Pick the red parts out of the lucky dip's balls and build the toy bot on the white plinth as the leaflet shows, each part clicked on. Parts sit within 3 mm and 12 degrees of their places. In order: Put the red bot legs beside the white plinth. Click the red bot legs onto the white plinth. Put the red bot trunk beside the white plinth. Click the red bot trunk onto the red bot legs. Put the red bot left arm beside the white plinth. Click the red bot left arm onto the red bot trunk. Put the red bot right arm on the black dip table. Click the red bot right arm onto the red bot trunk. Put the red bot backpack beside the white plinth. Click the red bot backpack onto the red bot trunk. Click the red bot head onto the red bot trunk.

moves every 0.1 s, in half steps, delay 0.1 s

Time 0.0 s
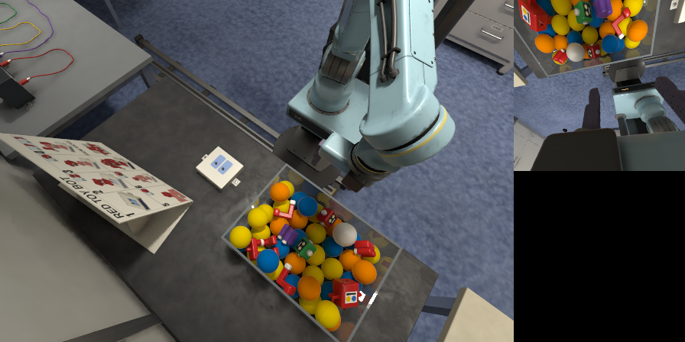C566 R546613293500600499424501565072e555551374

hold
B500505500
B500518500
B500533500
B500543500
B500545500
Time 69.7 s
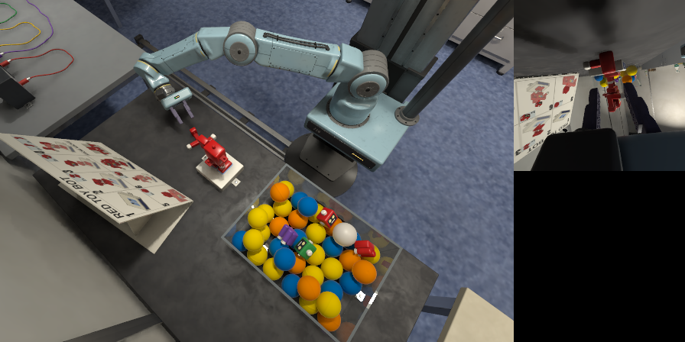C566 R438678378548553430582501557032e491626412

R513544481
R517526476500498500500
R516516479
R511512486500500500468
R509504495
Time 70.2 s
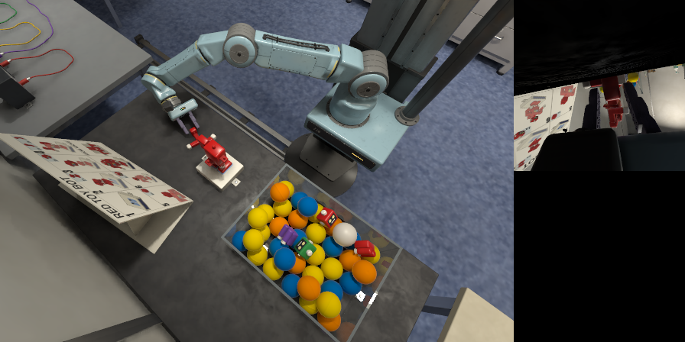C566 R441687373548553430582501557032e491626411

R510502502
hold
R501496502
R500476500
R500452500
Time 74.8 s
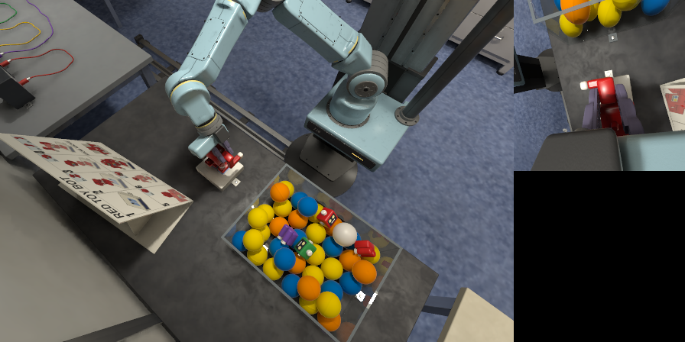C566 R482652332539586468434502425021e508585412

R500508500
R500508500
R500508500
R500508500502500499500
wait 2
R502502499
R503496497
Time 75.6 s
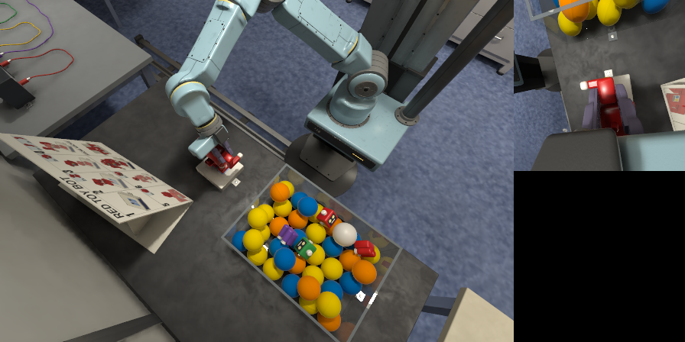C566 R482653332539586468434502425021e508585412

hold
R502500499
R500506500
R500510500
hold
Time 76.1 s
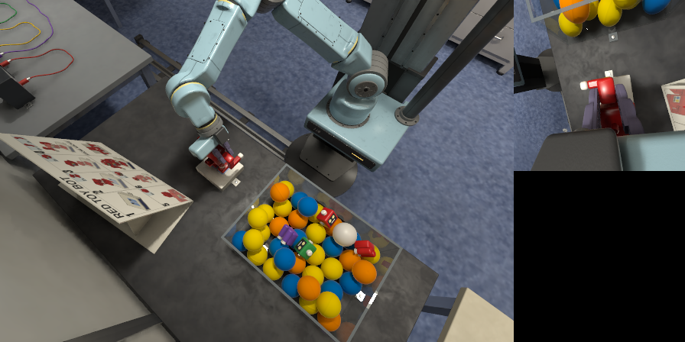C566 R482653332539586468434502425021e508585411

hold
R501502502
R503496503
hold
R500500500
R500506500
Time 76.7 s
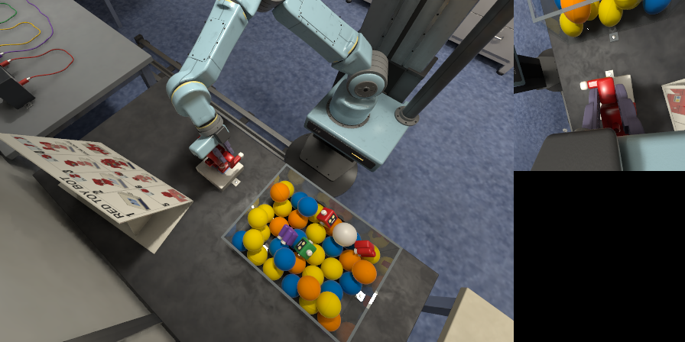C566 R482653332539586468434502425021e508585412

R500510500
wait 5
R498508501
R500506503
R503506500
hold
R500506500
R500506497
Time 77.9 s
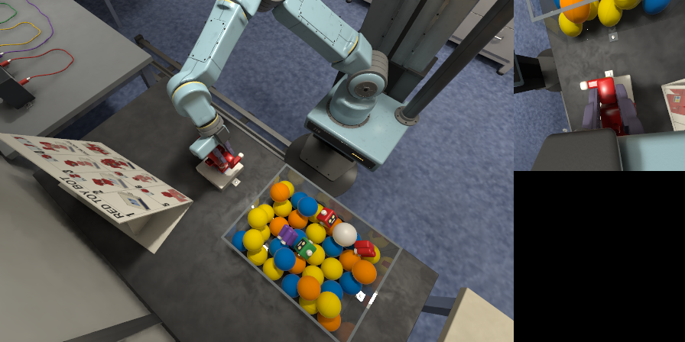C566 R482653332539586468434502425021e508585412

hold
R497506500
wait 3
R497506503
R498506504
hold
R501506504
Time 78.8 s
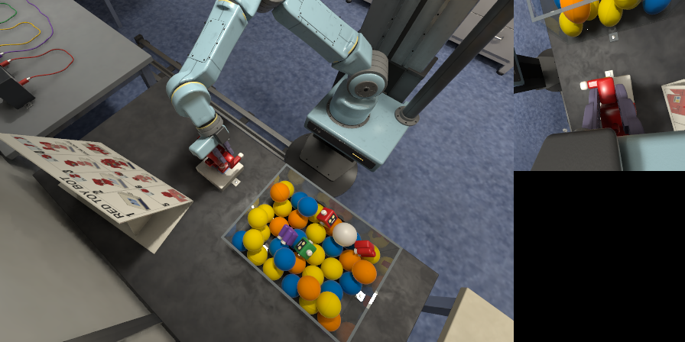C566 R482653332539586468435502424021e508585412

R503506503
R503506503
R504506502
R504506499
R505506496
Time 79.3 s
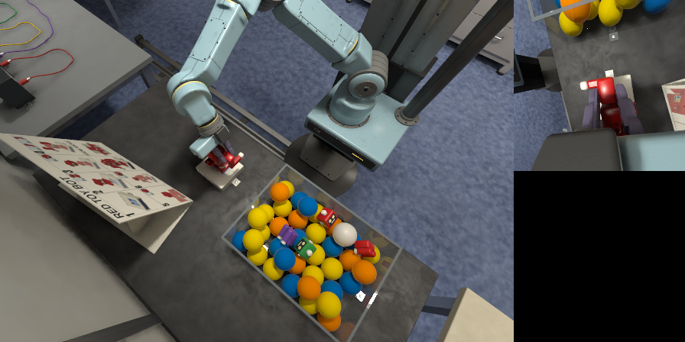C566 R482653333539586468434501425021e508585412

R503506495
R503506495
R502506493
R499506493
R498506494
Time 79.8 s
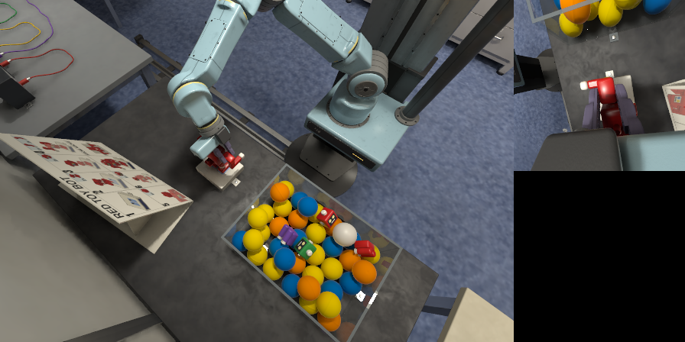C566 R483653332539586468434502425021e508585411

hold
R498506501
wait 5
R494506502
R491506505
R489506506
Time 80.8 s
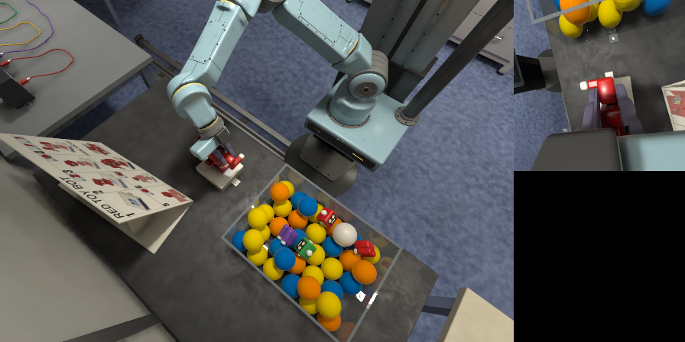C566 R483653331540586468435502424021e508585411

R487506506501500502500
R486506509
R491506508
R494506505503498503500
R498506504
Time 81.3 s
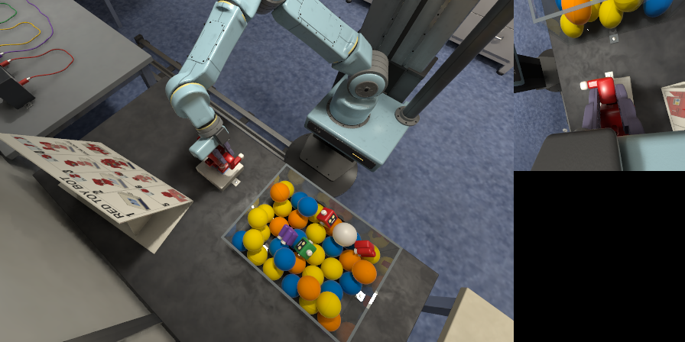C566 R482653332540586468436502424021e508586411

R500506503503498500500
R501506502503496500500
R503506500
R503506497500498500500
hold
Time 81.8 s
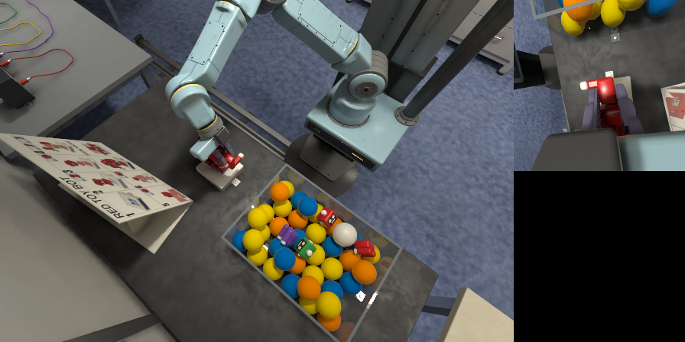C566 R483653332540587470438502422021e508585410

hold
R502504499
hold
R500506500
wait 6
R498506501
R500506503
R499506506
hold
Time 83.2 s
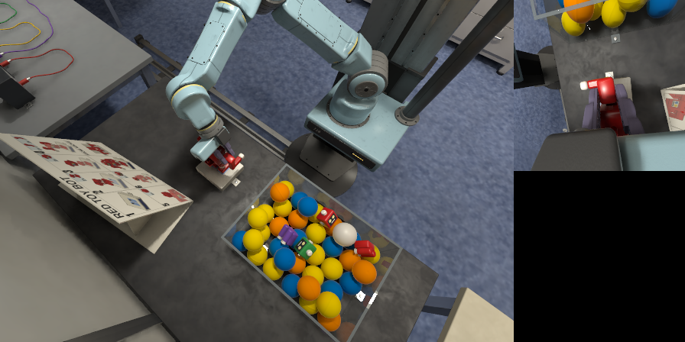C566 R483654332541586470438501421021e508585411

R499506508
R500506510
R503506510
hold
R501506507
R501506507
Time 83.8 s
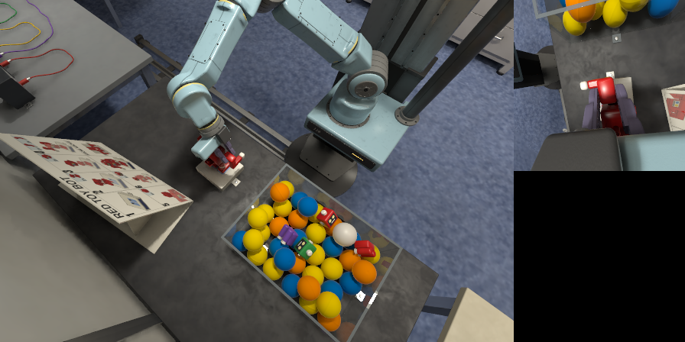C566 R483653332541586470439501421021e508585412

R502506506
R503506503
R504506502
R506506501
R504506499
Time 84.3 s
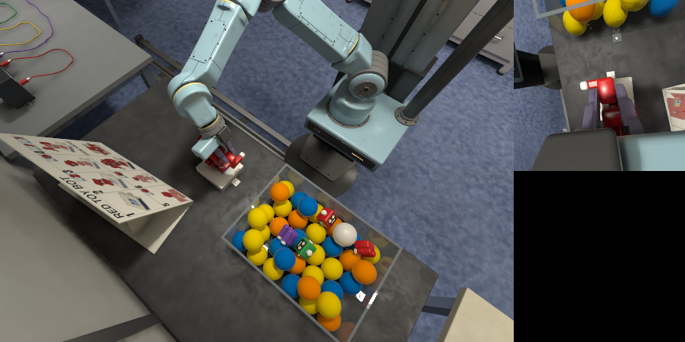C566 R484654333540586470438501421021e508585412

hold
hold
R498502501
R498504501502500499500
R498506501
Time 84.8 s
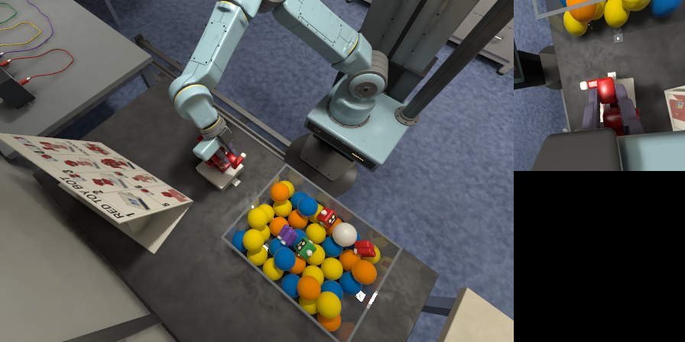C566 R484654332541586470438502421021e508585411

R500508500
R500506500502500499500
R500504500
hold
R500504500502498499500
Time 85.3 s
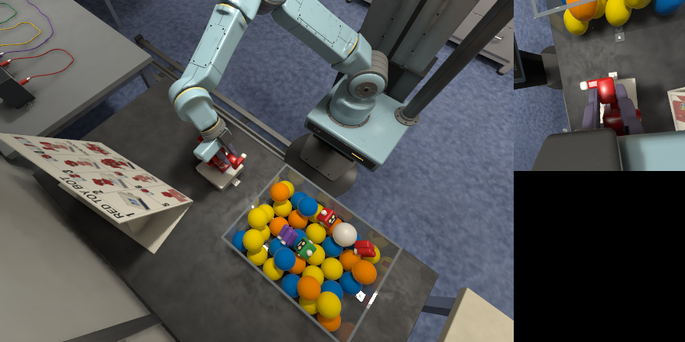C566 R484656332542586471439504421021e507586411

R500508500
R500510500
R500510500500500497500
hold
hold
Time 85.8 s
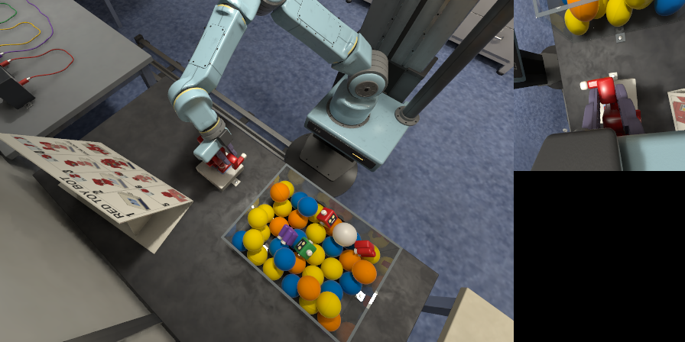C566 R484656332543586472439504421021e507586410

R501508502
hold
hold
R500500500500500500500
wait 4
R500492500
R500484500
R500482500
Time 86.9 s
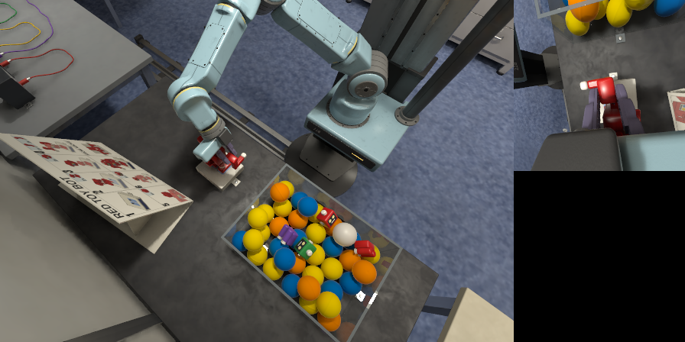C566 R484655332543586472439504421021e507586411

R497486500
R489494499498504501500
R483500498498508504500
R484502500500508503500
R490500500500506503500
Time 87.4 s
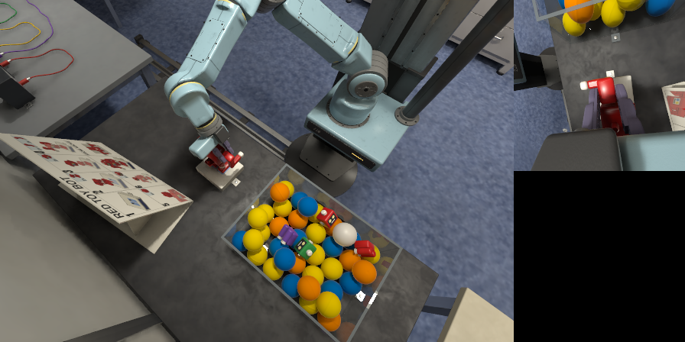C566 R482652332541586469436503423021e508585411

hold
R498500501
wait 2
R500502500
R500504500
R500506500
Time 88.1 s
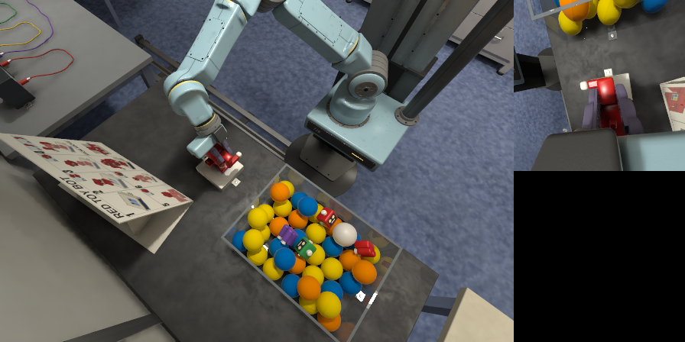C566 R481652333539586469435502424021e508585411

R500508500
R500510500
R500508500
hold
hold
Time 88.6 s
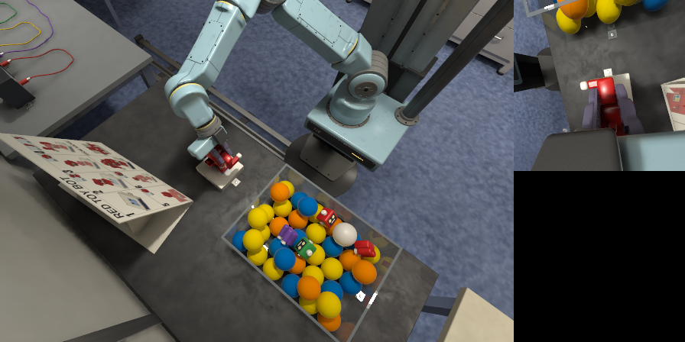C566 R481655332539586469435502424021e508585411

hold
R500508500
R500514500
R500514500
hold
R501510502
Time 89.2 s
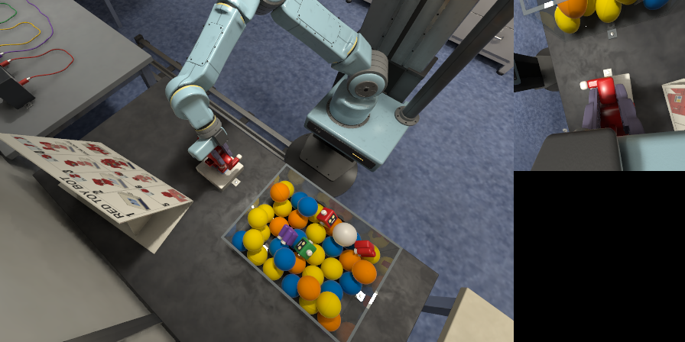C566 R481656332539586468435502424021e507586411

hold
R500504500
R501498502
R501496502
hold
hold
R500500500500500500500
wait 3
R501500502500500500510
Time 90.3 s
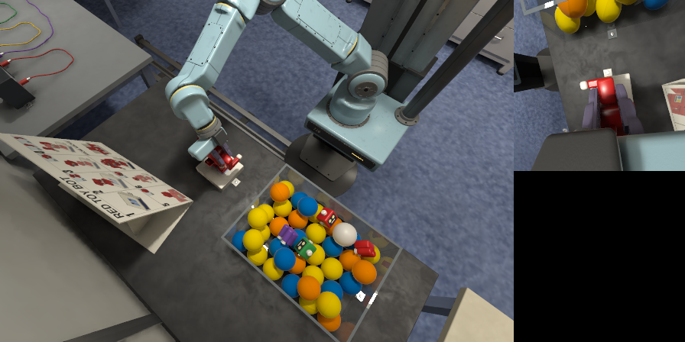C566 R481656332539586468435502424021e507586411

R501500502500500500509
hold
hold
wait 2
R495478504
R497458505502502499518
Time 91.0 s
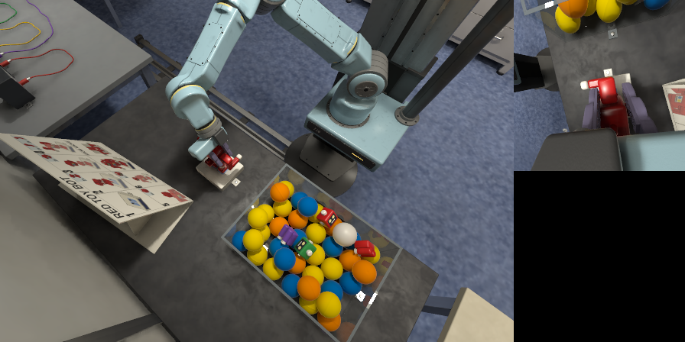C566 R481656333539586468435502424030e507586411

R518456490507510496500
R546466471513522494500
R572480452521534494500
R584492442524544491500
R586500438528552490500
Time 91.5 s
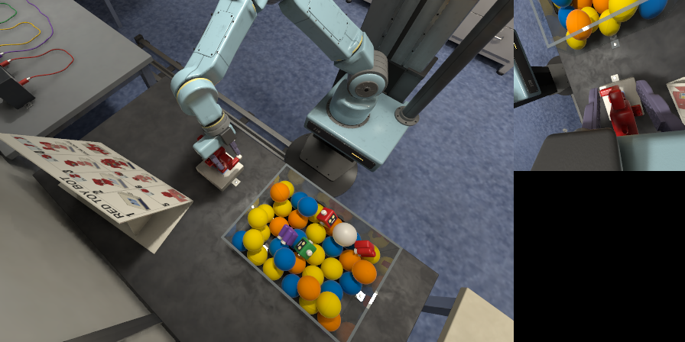C566 R489646327538588470424511436048e514576406

R584502439530556489500
R584500439529560492500
R581500442529564492500
R580500443529564492500
R575502444529566492500
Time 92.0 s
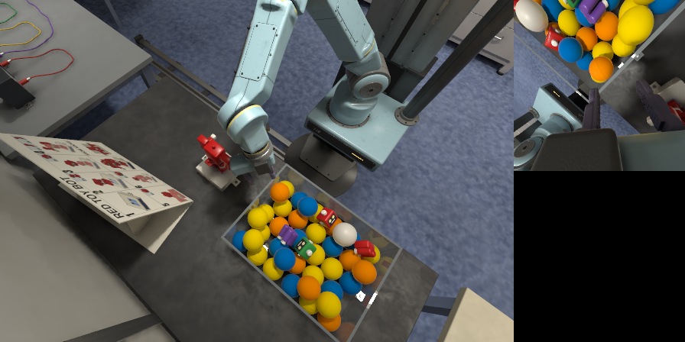C566 R513646310532591475405530490048e529563389

R578500444529568492500e555478437
R577500445528568493500e552484440
R572500446527568496500e554486440
R575500444526568497500
R578500444524568498500
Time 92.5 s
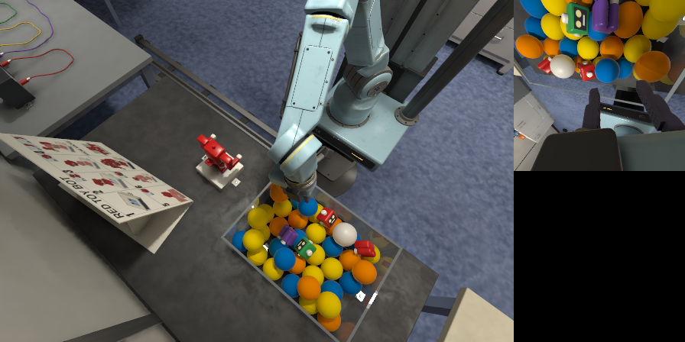C566 R534647295526595482423531556049e544557371

R575500444523568497500
R579500441522568498500
R580500443520566499500
R583500440518564500500
R585502436517562502500
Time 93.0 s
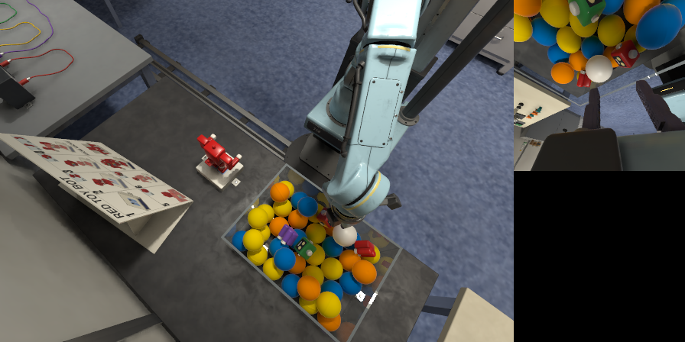C566 R556647279519598489474516595049e559557355

R585506436515554503500
R581512442513546503500
R555526460507532502500
R530536480503520500500
R509524492
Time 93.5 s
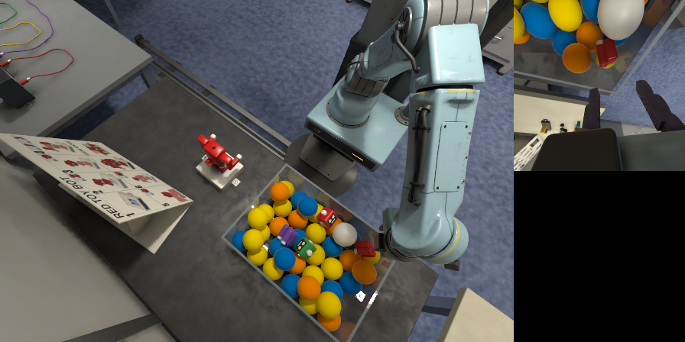C566 R577650264513599494519503598048e573562340

R503508497
R500500500
hold
R497502500500500500496
R490516498
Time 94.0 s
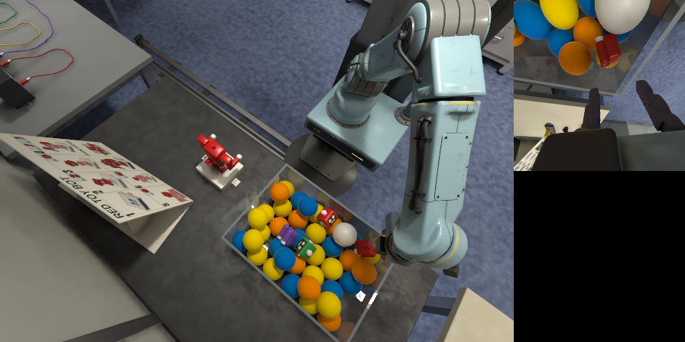C566 R579653263513599494523503597048e573564338

R485530497
R486540501500498500500
R489542506
R495546504501498502500e487516484
R502544499
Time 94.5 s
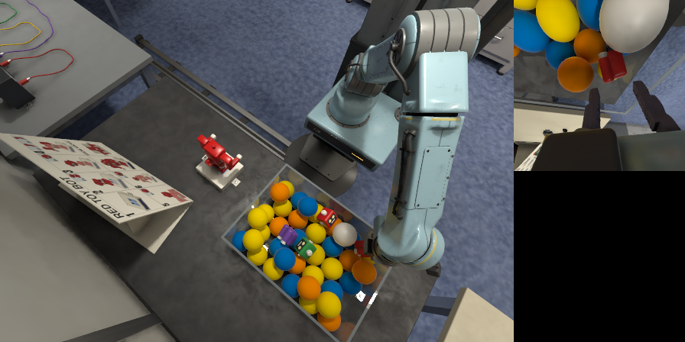C566 R575662263513599494522503597045e571567335

R503542497
R504538499
R503530497
R504522499498500501460
R503510503498500501460
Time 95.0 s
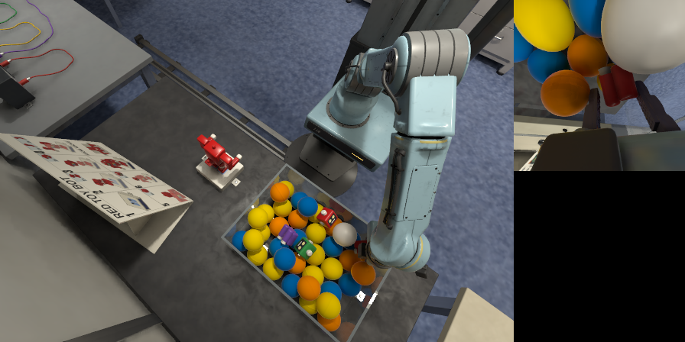C566 R576673262512599494522503598044e570571330

R502502506500500500460
R500500503500500500462
R500498500
R500486500
R500470500
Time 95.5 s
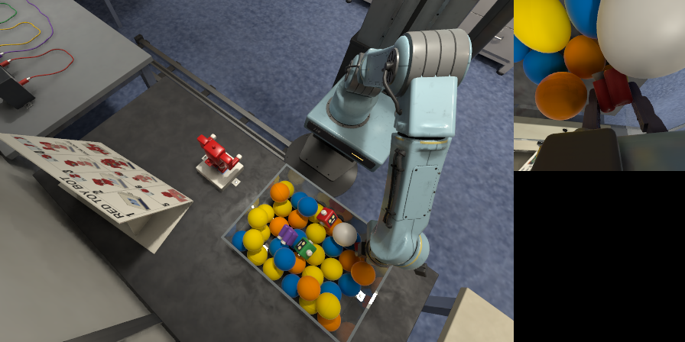C566 R577673263512599494522503598036e570571330

R496450501
R490436503
R484426505
R484426505
R485438504
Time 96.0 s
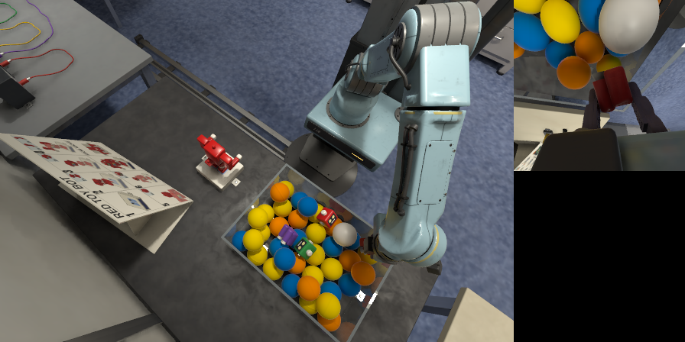C566 R574657264512599494522503598036e571565337

R487454503
R493476501
hold
hold
hold
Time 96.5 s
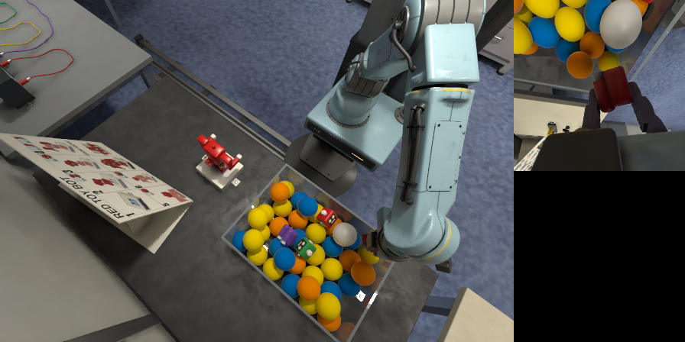C566 R572648264512599494522503598036e571562341

R489484512499502498500
R473470524497504497500
R447472549496506495500
R425488569493508495500
R412496582492510494500e466472572
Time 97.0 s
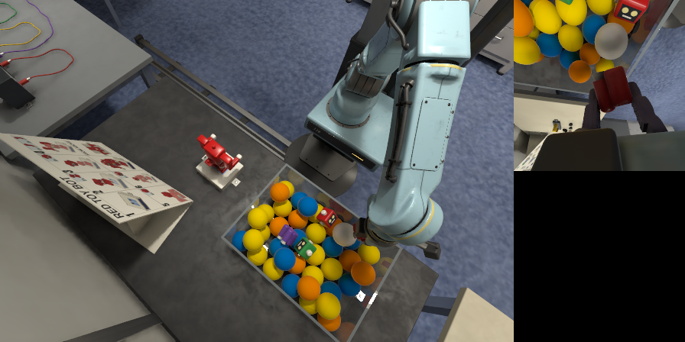C566 R563644272514599491525505597036e569558348

R409498585491512492500e464476570
R409500582492514491500
R409500585491514489500
R409500582490514490500
R408498583490516490500
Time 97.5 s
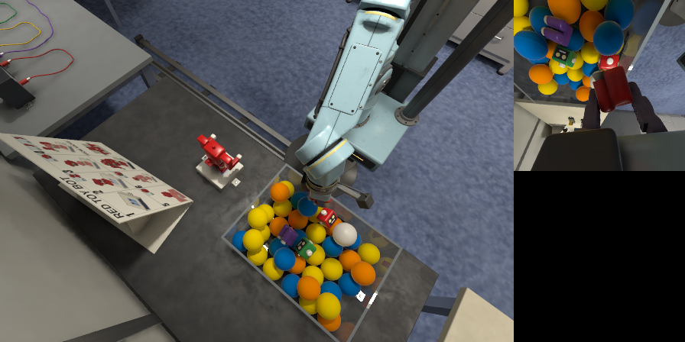C566 R538644295520596480538511592036e561552366

R411498580490516488500
R409498582489516486500
R409500582489516486500
R408498583489516486500
R406498581490516485500e447516543
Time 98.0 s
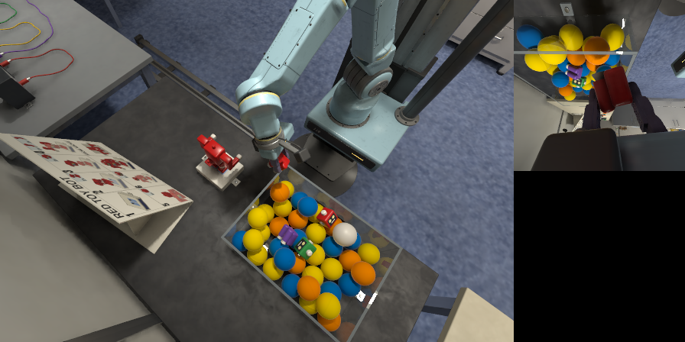C566 R513643318527590467553515584036e552551379

R409498579490516485500e443522544
R408498583489516483500
R408498583489516483500
R405500583490516485500
R408498583492514484500
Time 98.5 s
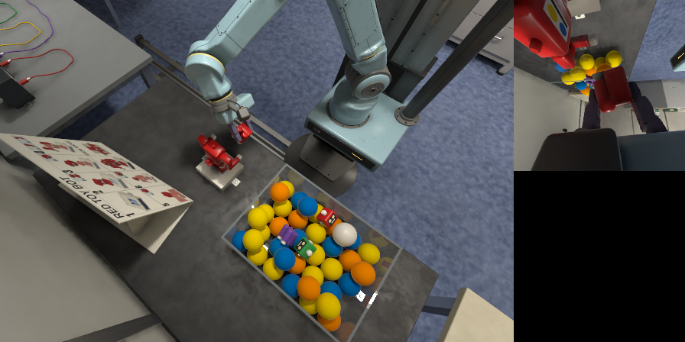C566 R487642341534582454567514573036e537557390

R408498583492514484500
R406500581492514484500
R408510583492512484500
R414526578491510486500
R435562556493510488500
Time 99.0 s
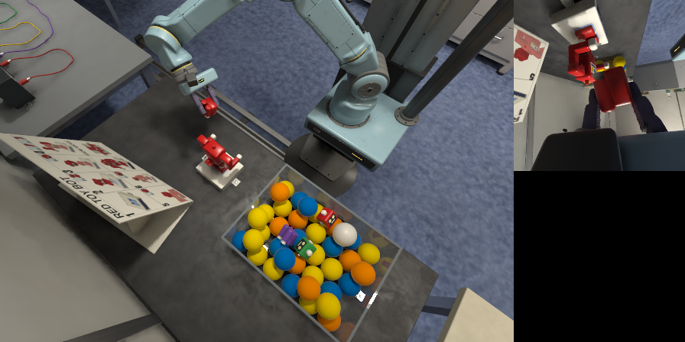C566 R462644364540572443577508564036e518572402

R458598534494510487500e438582532
R480618514494508487500
R495620504496508488500
R502608496496506493500
R500590497
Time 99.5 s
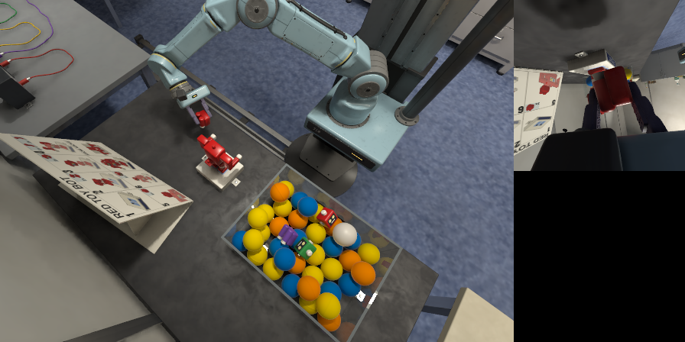C566 R454672371543564436582501557036e502594409

R500564500
R500540500502500499500
R500524500
R500516500
hold
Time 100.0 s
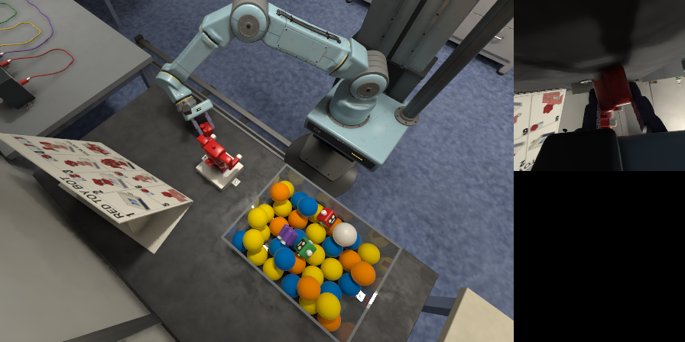C566 R454685371544563436582501557036e497603409

hold
hold
R500500500500500500510
R500500500500500500509
hold
hold
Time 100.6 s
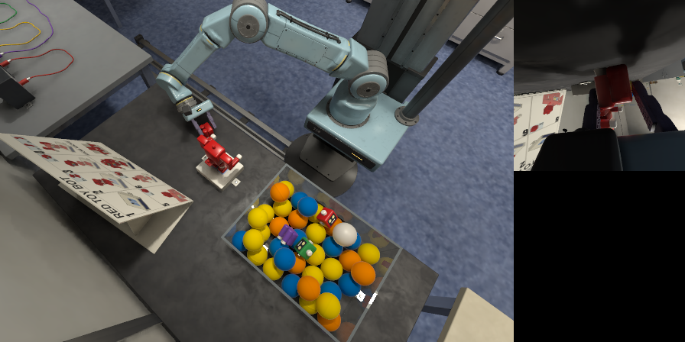C566 R454686371544563436582501557046e497604409

R497490500
R491470502
R493458504499494508500
R501462507501482523500
R509472505505466537506
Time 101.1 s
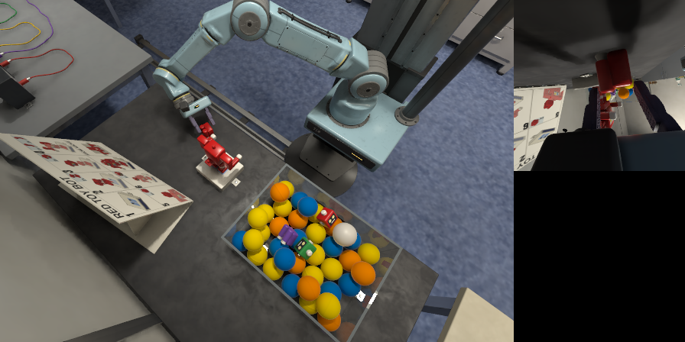C566 R453680371543564437581503558045e499601409

R514482501508454548500
R517490499508446551500
R517494502511440548500
R517496502513436544500
R516496500514434540500
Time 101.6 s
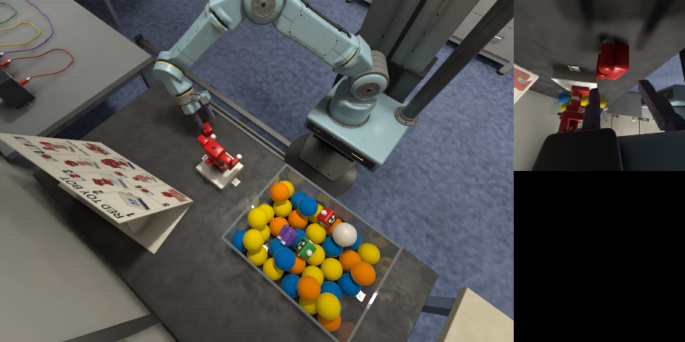C566 R457676372535584459542525587051e506587405

R515496503516432536500
R515494503517432530500
R517494502520432525500e527468473
R518494500521436519500
R516498500519446513500
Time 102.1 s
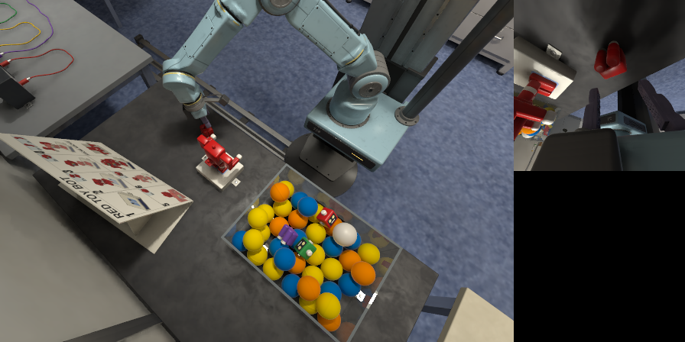C566 R461674373522597492473514595051e514577398

R513504503515462509500
R508508501509476505500
R504504499504490502500
hold
hold
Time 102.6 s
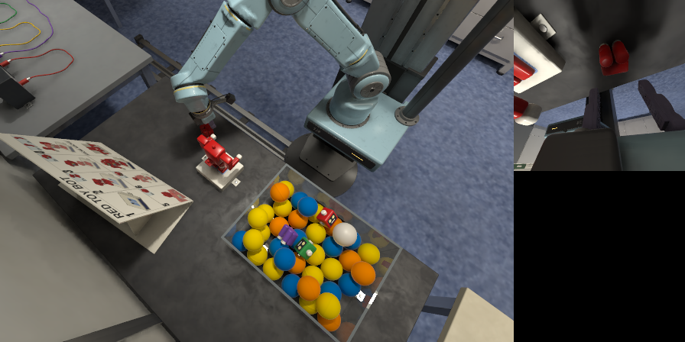C566 R464675372514599509443500582051e517574392

R488522494500492500500
R479542486500484500500
R486548489500488500500
R499540498
R504530505
